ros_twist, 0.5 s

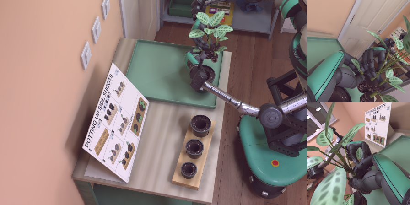R 490 -148 186, -49 79 -37, 85 53 -1, 8, tips 15 35 125, 24 57 125, 6 58 125, -10 43 55, -22 42 51. L 530 -110 179, -65 -68 -35, -73 68 4, 3, tips 15 -38 124, 24 -55 125, 6 -55 126, -10 -41 57, -22 -41 52. Base. Camera 849 1100 1561, -4 -57 -82, -99 12 -3

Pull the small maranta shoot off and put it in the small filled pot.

right_twist: {linear: {x: 0.000, y: 0.000, z: 0.000}, angular: {x: 0.00, y: 0.00, z: 0.00}}
right_gripper: {position: 0.000}
right_thumb: {thumb_x: 0.000, thumb_y: 0.000, thumb_z: 0.000}
right_index: {index_x: 0.000, index_y: 0.000, index_z: 0.000}
right_middle: {middle_x: 0.000, middle_y: 0.000, middle_z: 0.000}
right_ring: {ring_x: 0.000, ring_y: 0.000, ring_z: 0.000}
right_little: {little_x: 0.000, little_y: 0.000, little_z: 0.000}
left_twist: {linear: {x: 0.055, y: 0.059, z: 0.008}, angular: {x: 0.00, y: -0.02, z: 0.05}}
left_gripper: {position: 0.000}
left_thumb: {thumb_x: 0.000, thumb_y: 0.000, thumb_z: 0.000}
left_index: {index_x: 0.000, index_y: 0.000, index_z: 0.000}
left_middle: {middle_x: 0.000, middle_y: 0.000, middle_z: 0.000}
left_ring: {ring_x: 0.000, ring_y: 0.000, ring_z: 0.000}
left_little: {little_x: 0.000, little_y: 0.000, little_z: 0.000}
cmd_vel: {linear: {x: 0.000, y: 0.000}, angular: {z: 0.000}}
